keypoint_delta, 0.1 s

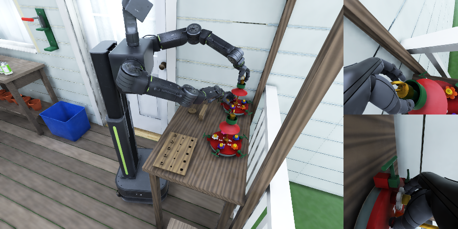R 414 725 1047, 69 70 -18, 30 -6 95, 45, tips 8 12 104, 14 70 105, 3 69 105, -10 70 102, -23 71 92. L 452 545 1031, 0 100 -1, -89 -1 -46, 36, tips 13 -15 105, 20 -64 106, 5 -64 105, -8 -34 52, -18 -33 48. Base. Camera 774, 0 62 78, 100 0 0

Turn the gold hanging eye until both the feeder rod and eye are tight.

R501506499497502493500503502t504499500i504499501m500500500r500500500l500501500 L500501498519500486481500517t500500500i500501500m500500500r500500502l500500501
